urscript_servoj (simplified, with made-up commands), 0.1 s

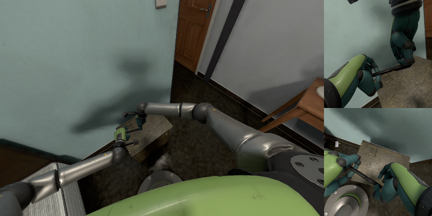R joints 53 11 -85 68 57 -63 55, 489 49 230, -51 10 -85, 85 18 -49, 10, tips 17 29 107, 18 64 108, 6 44 74, -10 40 66, -22 39 59. L joints 34 41 -90 99 -33 -61 122, 484 134 228, 42 -19 -89, -90 -20 -38, 0, tips 17 -34 107, 20 -53 107, 7 -46 62, -10 -43 56, -22 -42 51. Camera 121 -18 949, 57 -15 -81, -25 -97 0
right: servoj([0.9312, 0.1864, -1.4859, 1.1870, 0.9975, -1.0915, 0.9580])
right: rq_move(229)
right: set_thumb([0.017, 0.029, 0.107])
right: set_index([0.018, 0.064, 0.108])
right: set_middle([0.006, 0.044, 0.074])
right: set_ring([-0.010, 0.040, 0.066])
right: set_little([-0.022, 0.039, 0.059])
left: servoj([0.5865, 0.7082, -1.5774, 1.7329, -0.5692, -1.0628, 2.1363])
left: rq_move(255)
left: set_thumb([0.017, -0.034, 0.107])
left: set_index([0.020, -0.053, 0.107])
left: set_middle([0.007, -0.046, 0.062])
left: set_ring([-0.010, -0.043, 0.056])
left: set_little([-0.022, -0.042, 0.051])

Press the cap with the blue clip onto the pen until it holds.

right: servoj([0.9307, 0.1865, -1.4847, 1.1857, 0.9987, -1.0913, 0.9578])
right: set_thumb([0.017, 0.029, 0.106])
right: set_middle([0.006, 0.043, 0.074])
right: set_ring([-0.010, 0.040, 0.065])
right: set_little([-0.021, 0.039, 0.059])
left: set_thumb([0.018, -0.040, 0.105])
left: set_index([0.020, -0.047, 0.103])
left: set_ring([-0.011, -0.043, 0.056])
left: set_little([-0.021, -0.042, 0.051])
